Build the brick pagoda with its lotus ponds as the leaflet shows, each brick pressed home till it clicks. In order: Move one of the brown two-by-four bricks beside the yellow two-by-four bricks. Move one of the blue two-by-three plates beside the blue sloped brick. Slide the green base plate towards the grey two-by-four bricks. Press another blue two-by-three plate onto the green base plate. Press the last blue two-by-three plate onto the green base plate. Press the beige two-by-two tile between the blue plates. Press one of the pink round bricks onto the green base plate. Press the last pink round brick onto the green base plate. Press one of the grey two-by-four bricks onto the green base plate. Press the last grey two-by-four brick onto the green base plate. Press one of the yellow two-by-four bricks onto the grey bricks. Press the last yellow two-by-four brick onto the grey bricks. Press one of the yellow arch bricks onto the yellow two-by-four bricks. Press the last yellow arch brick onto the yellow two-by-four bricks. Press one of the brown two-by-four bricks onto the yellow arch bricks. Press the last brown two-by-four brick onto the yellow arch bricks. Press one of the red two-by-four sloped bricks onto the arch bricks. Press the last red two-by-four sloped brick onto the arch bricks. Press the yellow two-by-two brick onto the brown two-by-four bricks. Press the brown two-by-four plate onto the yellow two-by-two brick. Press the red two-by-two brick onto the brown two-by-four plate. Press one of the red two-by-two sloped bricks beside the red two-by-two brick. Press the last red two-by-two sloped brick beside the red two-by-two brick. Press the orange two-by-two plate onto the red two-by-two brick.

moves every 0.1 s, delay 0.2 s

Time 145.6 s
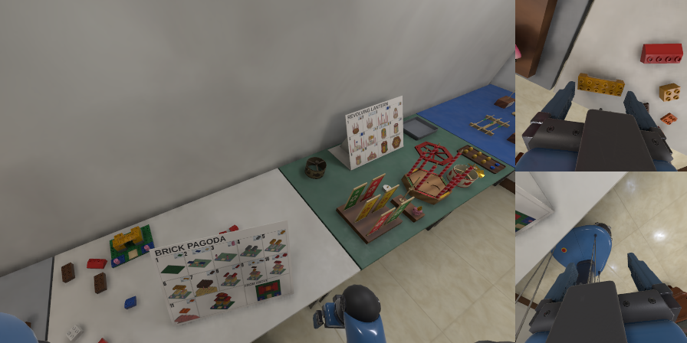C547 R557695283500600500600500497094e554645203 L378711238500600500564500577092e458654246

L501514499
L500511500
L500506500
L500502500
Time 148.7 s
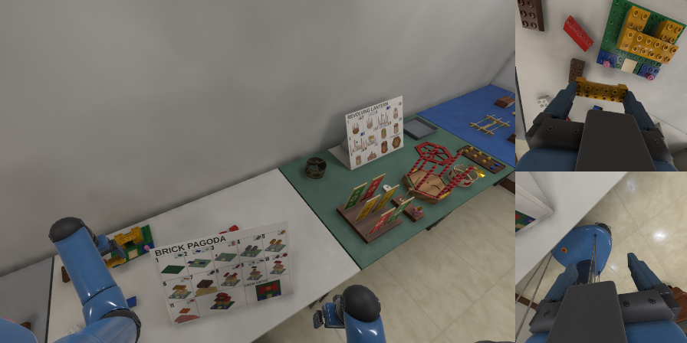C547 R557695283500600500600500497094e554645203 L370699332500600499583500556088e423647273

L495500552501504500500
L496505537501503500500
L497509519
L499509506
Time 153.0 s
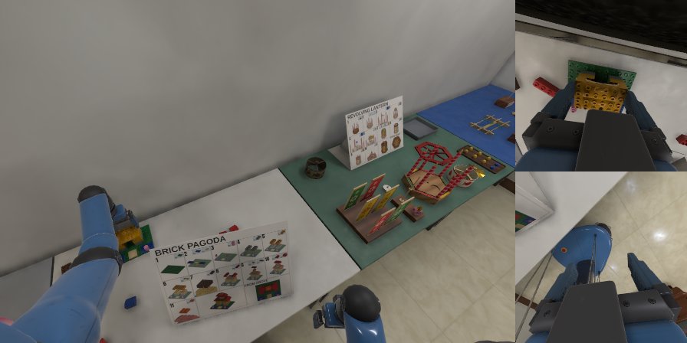C547 R557695283500600500600500497094e554645203 L368706363500600500588500548092e411628299

L514487505500478500500
L521489509500469500500
L525492510500464500500
L526493511500461500500
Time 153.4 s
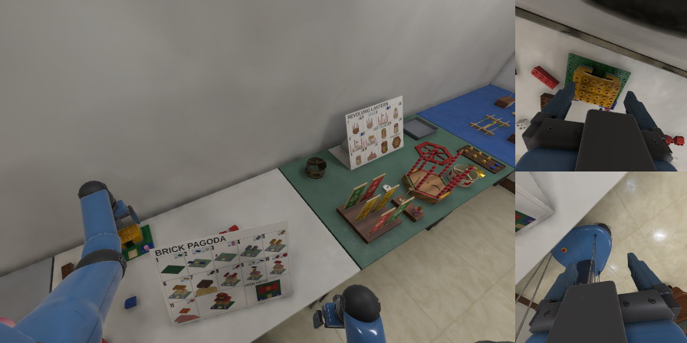C547 R557695283500600500600500497094e554645203 L371700364500600500578500563092e414630298

L527494511500460500500
L526494510500460499500
L525494511500461500500
L523494510500465500500
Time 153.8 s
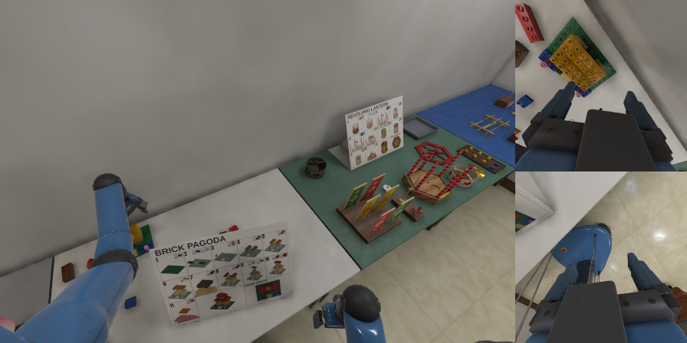C547 R557695283500600500600500497094e554645203 L383697369500600500531500595092e420632299

L520495508501470500500
L514496506500478500500
L509497504500486499500
L504498502500492499500
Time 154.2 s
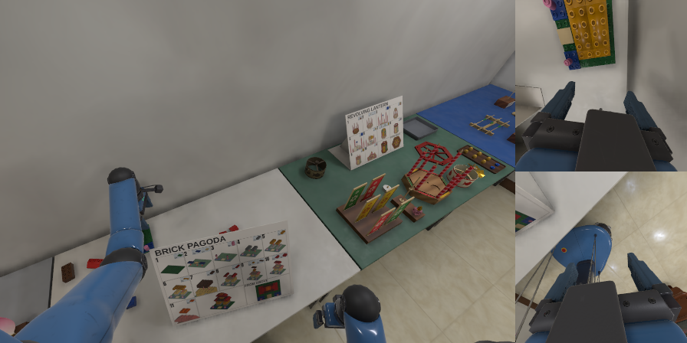C547 R557695283500600500600500497094e554645203 L393695373499600500478500597092e424633300

L502500500
hold
hold
hold
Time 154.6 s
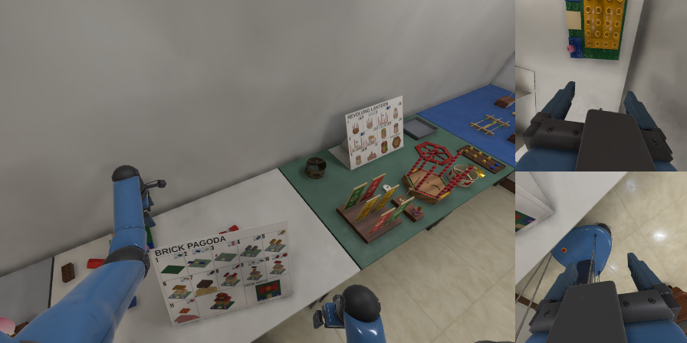C547 R557695283500600500600500497094e554645203 L395694374500600500464500593092e425632301

B499503502
B497509508
B494518515
B492528522
B489535529
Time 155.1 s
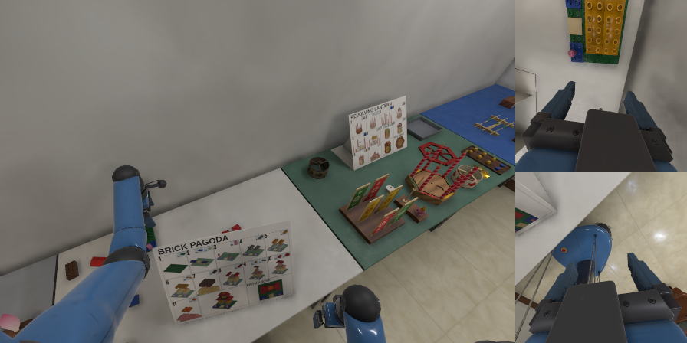C547 R556695282500600500600500497094e553645203 L395694374500600499464500593092e425632301

B487540533
B486543535
B487543536
B487540535
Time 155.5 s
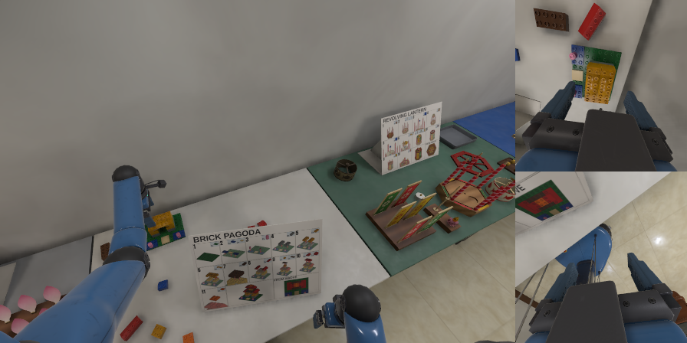C547 R557695283500600500600500497094e556645203 L396694374500600500464501593092e429632302

B488536531
B490531526
B493524520
B495515513
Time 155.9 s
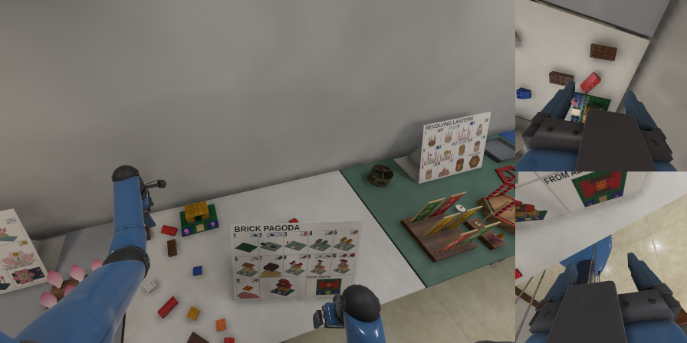C547 R557695283500600500600500497094e556645203 L396694374501600500464501593092e428632302

L503499501500500501500 B498506506
L503498501
hold
hold
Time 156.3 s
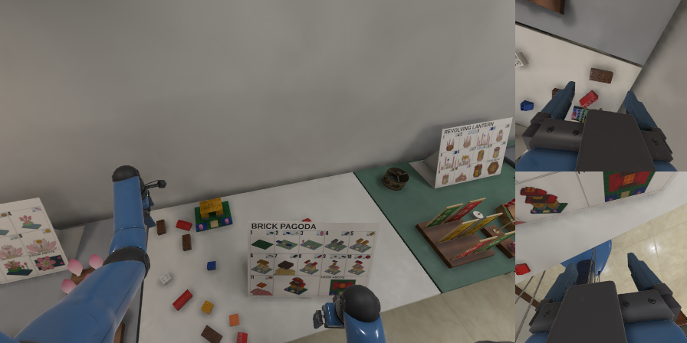C547 R558694283501600500600499497094e555645203 L396694375500600500464500593092e427633301

hold
hold
hold
hold
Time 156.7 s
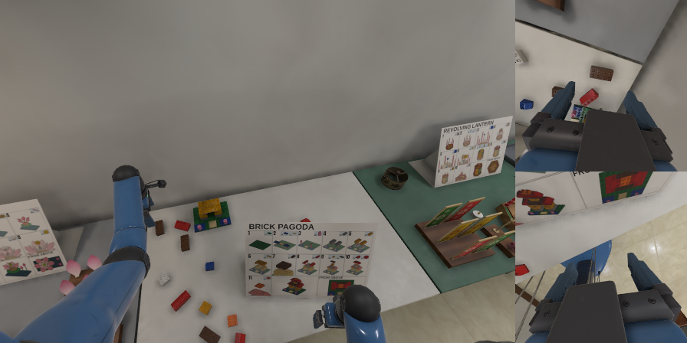C547 R557695283500600500600500497094e554645203 L395694375500600500464500593092e425633300

hold
hold
L500500500
R499505500e500505500 L499505500e500505500
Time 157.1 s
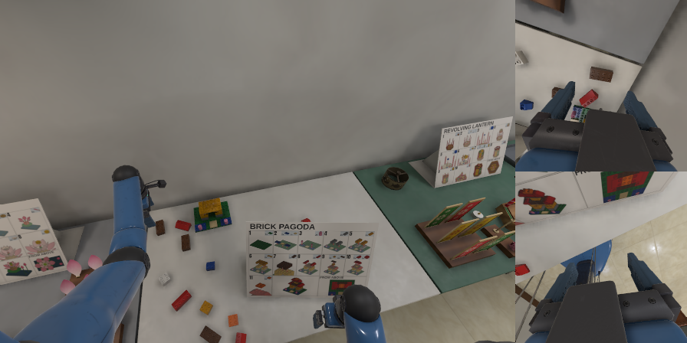C547 R557695283500600500600500497094e554645203 L395694375500600500464500593092e425633300

R499513500e500514500 L499513500e500514500
R500520500e500520500 L500520499e500520500
R501522500e500521500 L501522500e500521500
R501520500e500520500 L501520500e500520500
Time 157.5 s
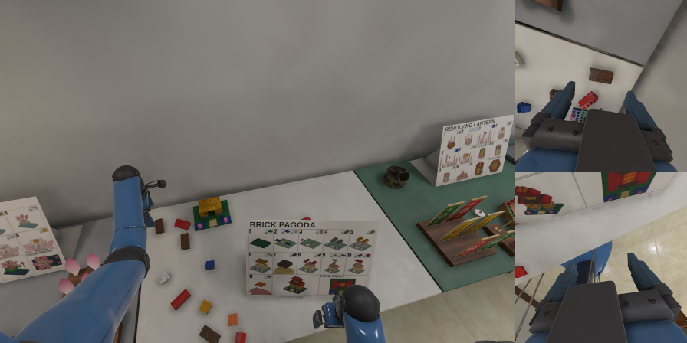C547 R557695283500600500600500497094e554644203 L395694375500600500464500593092e425631301

R500514500e500518500 L500515500e500518500
R500506500
hold
hold
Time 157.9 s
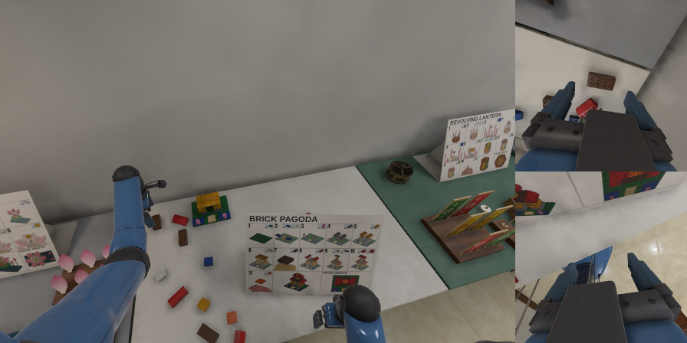C547 R557694283500600500600500497094e554644203 L395694374500600500464500593092e425632300

hold
hold
L502505503500500500468
L503511505
L502512504500501500500
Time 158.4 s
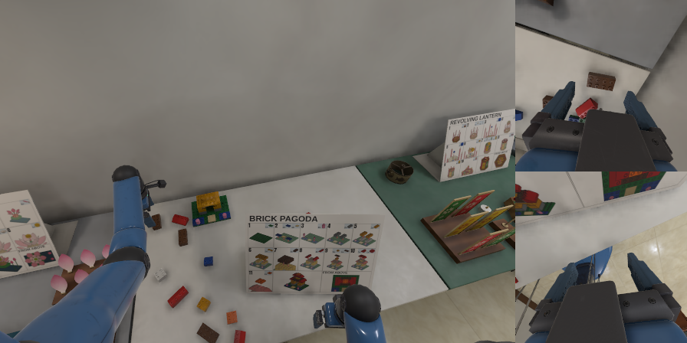C547 R557695283500600500600500497094e554645203 L395694375500600500464500593092e425633301

L501510502
L501506501
hold
hold
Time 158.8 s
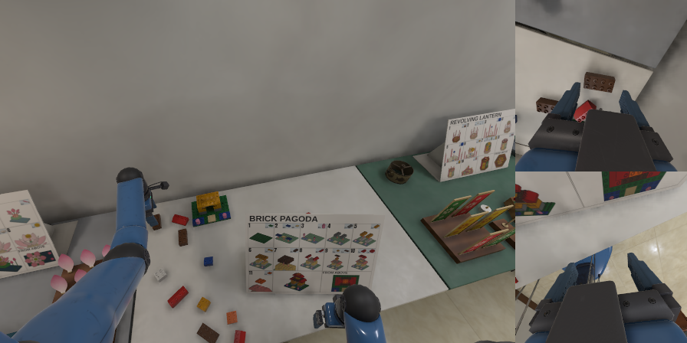C547 R557695283500600500600500497094e554645203 L396699376500600500465500594067e425631302

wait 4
L499503497
L499507494
L499508496
L500509499
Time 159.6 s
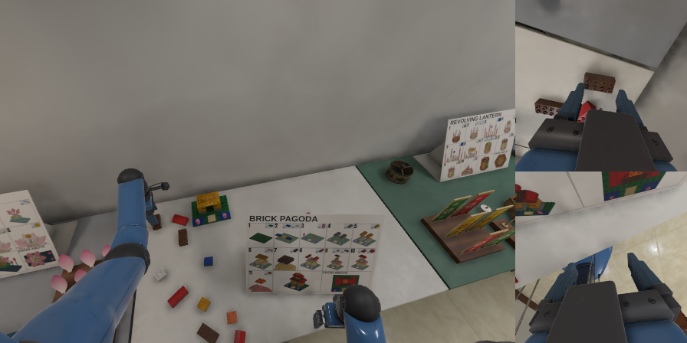C547 R557695283500600500600500497094e554645203 L396700376500600500465500594060e425631302

L500510500
L500510500
L500506500
hold
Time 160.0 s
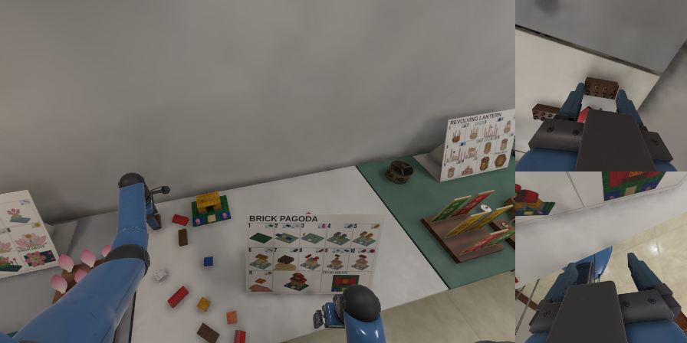C547 R557695283500600500600500497094e554645203 L396704375500600500465500594060e425631302

hold
L500501499500500500460
L500501499500500500460
L500501499500500500460
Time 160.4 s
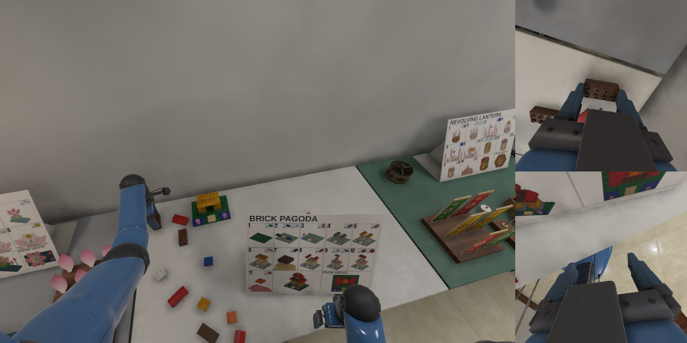C547 R557695283500600500600500497094e554645203 L396705375500600500465500594060e425631302

hold
L500501500500500500460
L500501500500500500490
L501496500500500500490
